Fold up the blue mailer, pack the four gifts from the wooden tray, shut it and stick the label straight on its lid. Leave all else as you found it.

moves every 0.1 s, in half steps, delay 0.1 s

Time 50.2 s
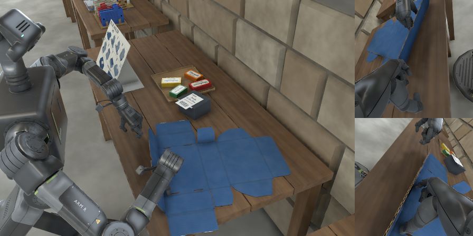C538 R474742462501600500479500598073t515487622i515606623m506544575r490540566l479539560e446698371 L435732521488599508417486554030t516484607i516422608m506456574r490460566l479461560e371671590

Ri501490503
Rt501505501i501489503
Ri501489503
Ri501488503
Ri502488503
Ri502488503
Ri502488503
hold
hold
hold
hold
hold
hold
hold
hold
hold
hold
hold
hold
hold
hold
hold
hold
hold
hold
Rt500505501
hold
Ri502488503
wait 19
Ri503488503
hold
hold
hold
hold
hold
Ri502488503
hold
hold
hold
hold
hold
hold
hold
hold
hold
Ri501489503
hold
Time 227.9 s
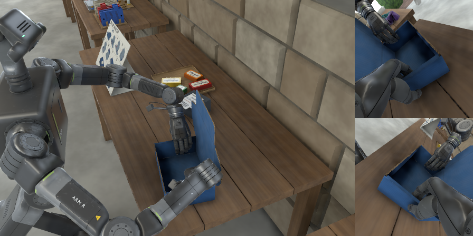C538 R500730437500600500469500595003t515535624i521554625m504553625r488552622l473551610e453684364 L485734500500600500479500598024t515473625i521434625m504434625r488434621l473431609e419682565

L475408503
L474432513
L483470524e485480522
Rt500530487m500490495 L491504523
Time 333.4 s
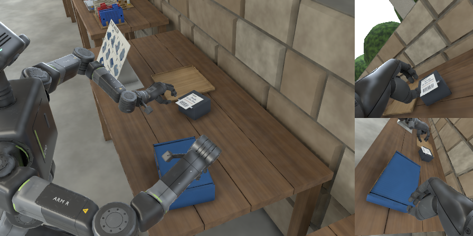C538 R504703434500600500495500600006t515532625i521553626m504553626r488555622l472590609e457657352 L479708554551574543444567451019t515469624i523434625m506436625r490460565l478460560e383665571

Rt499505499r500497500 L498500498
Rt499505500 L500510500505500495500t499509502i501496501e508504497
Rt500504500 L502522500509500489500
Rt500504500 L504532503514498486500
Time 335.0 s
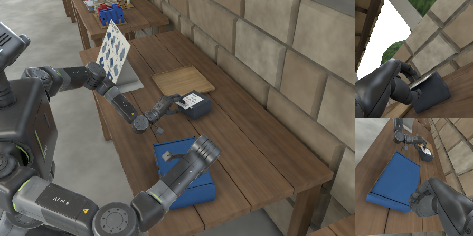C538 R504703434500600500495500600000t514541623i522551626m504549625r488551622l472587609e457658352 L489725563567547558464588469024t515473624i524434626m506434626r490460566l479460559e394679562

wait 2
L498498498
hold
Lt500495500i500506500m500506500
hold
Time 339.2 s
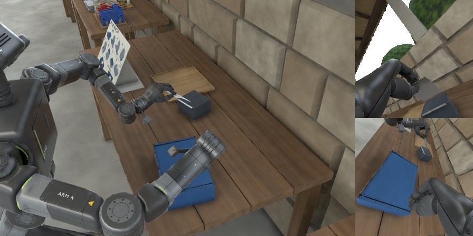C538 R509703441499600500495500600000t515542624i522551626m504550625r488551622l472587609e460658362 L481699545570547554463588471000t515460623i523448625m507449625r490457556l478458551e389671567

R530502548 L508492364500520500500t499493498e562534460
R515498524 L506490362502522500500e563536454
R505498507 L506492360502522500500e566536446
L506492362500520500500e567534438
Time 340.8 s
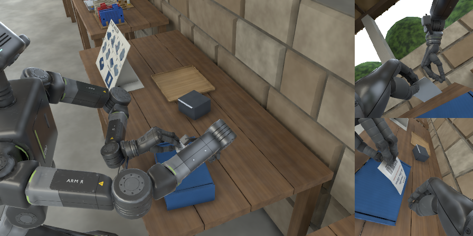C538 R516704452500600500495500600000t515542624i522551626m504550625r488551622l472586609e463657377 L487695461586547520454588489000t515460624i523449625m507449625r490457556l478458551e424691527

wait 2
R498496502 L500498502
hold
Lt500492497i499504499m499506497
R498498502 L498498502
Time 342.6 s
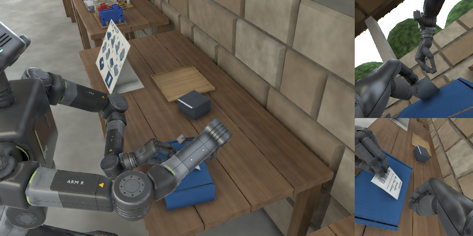C538 R512706455500600500495500600000t515542624i522551626m504550625r488551622l472586609e463658376 L484709460588544520458590490000t515460624i523449625m507449625r490457556l478458551e419698526

R438534540 L486530496
R447536533 L486528496
R463542519e498516500 L488524498
R479542507 L492518499
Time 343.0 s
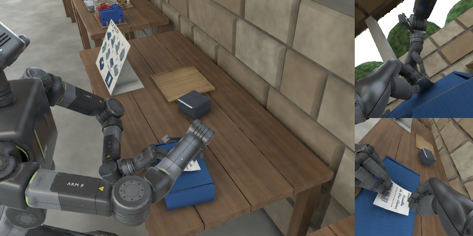C538 R500713463500600500495500600000t515542624i522551626m504550625r488551622l472586609e462662375 L481715459588544520458590490000t515460624i523449625m507449625r490457556l478458551e415703524

R492536499 L496510499
R496530497
R498518500
Rt501509497i499493498m501498499l500499500
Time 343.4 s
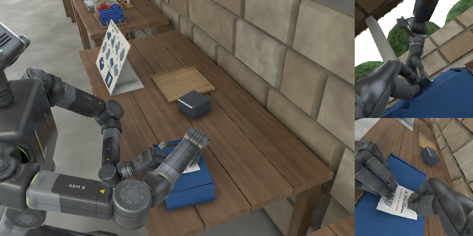C538 R498720464500600500495500600000t515542624i522551626m504550625r488551622l472586609e461665375 L480718459588544520458590490000t515460624i523449625m507449625r490457556l478458551e414704524

Rt503523489i498486494m501494497l501498500
Rt505536479i497479489m501491495l501497500
Rt506535479i497479489m501491495
Rl500498500 Lm499504498
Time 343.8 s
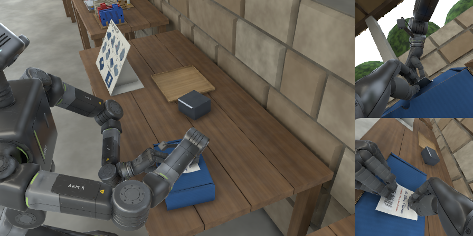C538 R498720464500600501495499600000t514545623i521549625m504549624r488551622l473584609e461665375 L480718459588544520458590490000t515460624i523449625m507449625r490457556l478458551e414704524

Rl500498500
Rt506531481l500498500 Lt500496499i500502499m500502499
Rl500498500 Lt501500500i500501500m501500500
Rl500498500 Lt500501500i500499500m500499500
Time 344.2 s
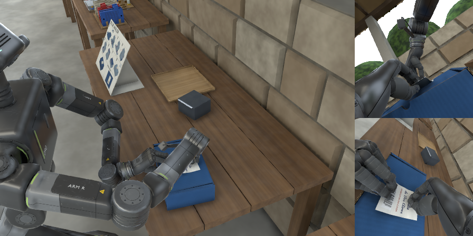C538 R498720464500600501495499600000t515547622i522549625m506549624r488551622l473581609e461665375 L480718459588544520458590490000t515461624i523449625m506449625r490457556l478458551e414704524

Rl500498500 Lt500502500i500498500m500498500
Rt504525486i498484492m498493496l500498500 Lt500502500i500497500m500498500
Rt503517491i498489495m498496498 Lt500503500i500496500m500497500
Rt502508495i500493497m498498499 Lt500508500i500492500m500492500r500502504l500502503
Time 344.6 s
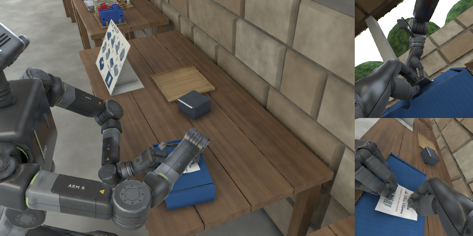C538 R498720464500600501495499600000t514547622i521550625m505549625r488551622l473579609e461665375 L480718459588544520458590490001t515463624i524447625m507447625r490457556l478458551e414704524

Rt502500499i502498500m499501501 Lt500509500i500493500m500492500l500501503
Rt500496500i501500500m499502501 Lt500508500r500502507l501502506
Rt500497500i500501501 Lt500506500l501501503
R497510496 Lt500506501i500499500r500500504
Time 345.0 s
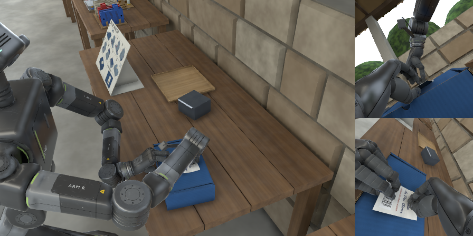C538 R498720464500600501495499600000t513543622i522549625m503549624r488551622l473578609e461665375 L480718459588544520458590490015t515469623i524439625m507439625r490459560l478460554e414704524

L496500499r500500502l500500502
L496498499r500500502
L498496500r500500502
L498496500t499505501l500500502
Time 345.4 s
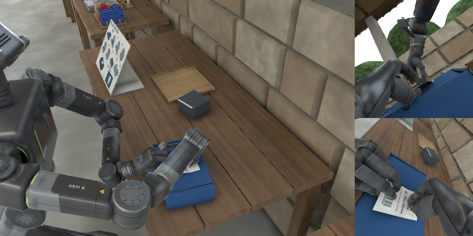C538 R498720464500600501495499600000t513542622i522549625m503549624r488551622l473578609e461665375 L480718459588544520458590490017t515471624i524438625m507438625r490459565l478460557e414704524

Rm500502501 L498494500
L496494499
Lt499502501l501501501
Rm500501501 L494496499
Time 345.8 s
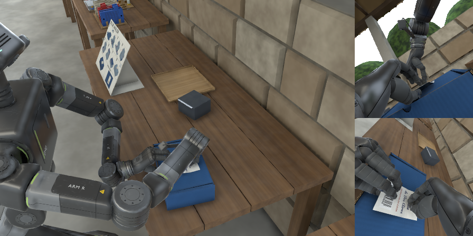C538 R498720464500600501495499600000t513542622i522550625m503549624r488551622l473578609e461665375 L480717459588544520457590490020t515473625i524438625m507438625r490459566l478460559e415704524

L490498497t499500500
L488498496t499499500
L484498496
Rt501501500 L486496496t500497499e486510500
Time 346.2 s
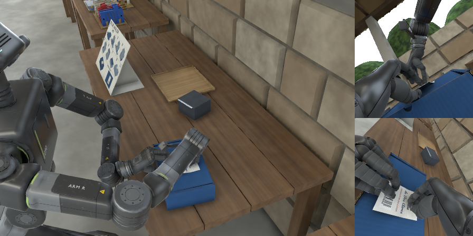C538 R498720464500600501495499600000t513542622i522549625m503549625r488551622l473578609e461665375 L479717459588544520458590490020t515474625i524438625m507438625r490459566l479461560e414704524

L486498496t500495499e482514500
L486498496e484512500
Rm501500501 L486498498t500497500e490508501
L484496496e490508501
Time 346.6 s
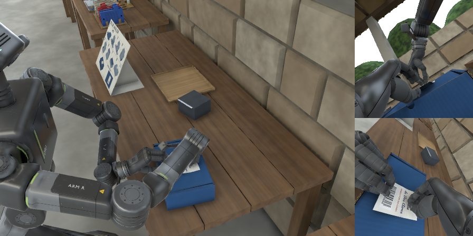C538 R498720464500600501495499600000t513542622i522550625m503549625r488551622l473578609e461665375 L476716458588544520457590490016t515469624i524438625m507438625r490459566l479461560e411706524

L482494496e488510498
L486494496e488510498
hold
L498498500
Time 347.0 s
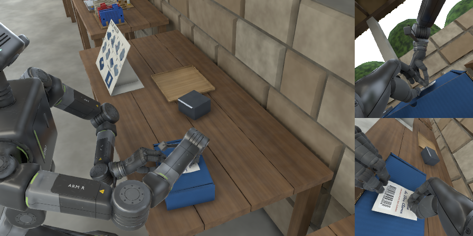C538 R498720464500600501495499600000t514541622i522550625m504549625r488551622l473578609e461665375 L473716458588544520457590490015t515468624i524438625m507438625r490459566l479461560e409708524

Ri499500500
Ri499500500
Ri500500501m500501500 L496498499
L484486498e484510502
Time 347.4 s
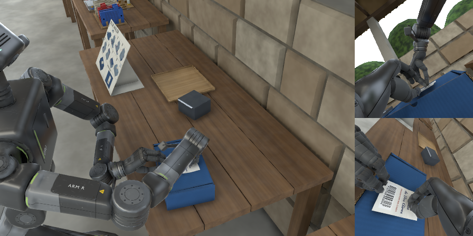C538 R498720464500600501495499600000t514541622i521550625m504548625r488551622l473578609e461665375 L473716458588544520458590490015t515468624i524438625m507438625r490459566l479461560e409708524

R499508496 L467472502e471516506
R495500495 L451462524e462510527
R487492494 L441454549e445506551
R463492489 L452458576
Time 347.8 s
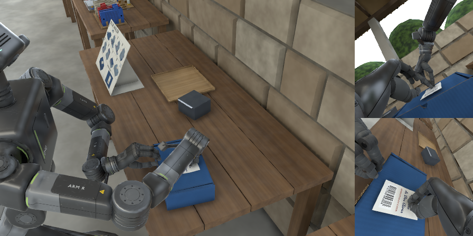C538 R498720464500600500495500600000t514541622i522549625m504549625r488551622l473578609e461665375 L466710461588544520457590490015t515468624i524438625m507438625r490459566l479461560e404710526

R443496487m500499500 L465464594
R455508488 L477470602
R482512496 L483476597e456440591
R498510500 L488482579e464444572
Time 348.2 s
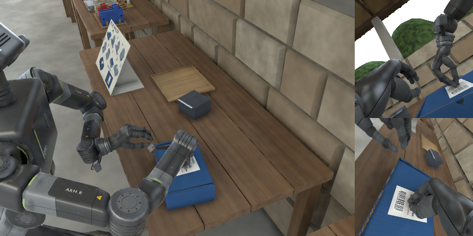C538 R489720462500600500495500600000t514541622i522549625m504549625r488551622l473578609e460665369 L459703480588544520457590490014t515468624i524438625m507438625r490459566l479461560e393705543

R496506497 L491486557
R489494494 L496492530
R479484491
R461480489
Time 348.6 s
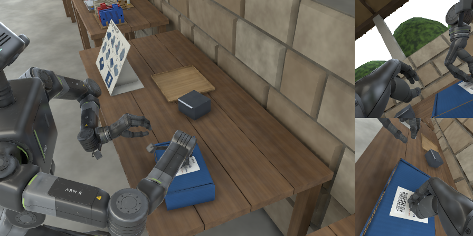C538 R488720462500600500495500600000t514541622i522549625m504549625r488551622l473578609e460665368 L458701490588544520457590490014t515468624i524438625m507438625r490459566l479461560e386696555

R447486485e498484471
R459500489
R482512496
R498518500 L498498500
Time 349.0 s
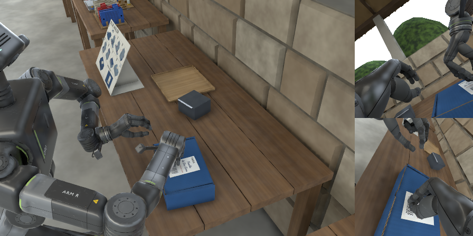C538 R480718460500600500495500600000t514541622i522549625m504549625r488551622l473578609e460663363 L458701490588544520458590490014t515468624i524438625m507438625r490459566l479461560e387696555

R502516500
R500510500
R498504498
R499496496
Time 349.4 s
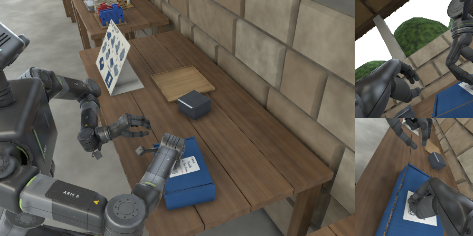C538 R480721460500600500495500600000t514541622i522549625m504548624r488551622l473578609e459664363 L458701490588544520458590490014t515468624i524438625m507438625r490459566l479461560e386696555

R498488498
R500488498
hold
Rt501502500
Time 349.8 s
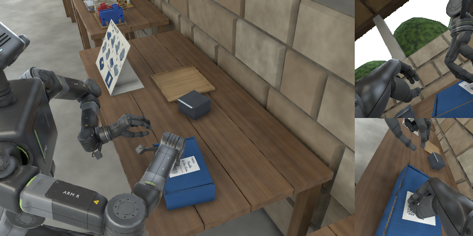C538 R480719460500600500495500600000t514541622i522549625m504549625r488551622l473578609e459664363 L458701490588544520457590490014t515468624i524438625m507438625r490459566l479461560e386696555

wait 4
R498498500i500499500 L500500498
hold
L498498498
Rt501502500
